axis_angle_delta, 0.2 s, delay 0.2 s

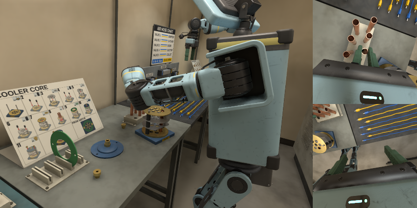R 339 -369 405, 0 0 -100, 0 -100 0, 110. L 527 -96 142, 4 -49 -87, -100 -9 0, 17. Base. Camera -26 836 493, 41 -85 -32, -89 -46 9

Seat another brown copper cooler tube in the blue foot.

right position: 0.0 0.0 0.0
left position: 0.1 0.0 7.1; gripper: 0.9
base: 0.0 0.0 0.0
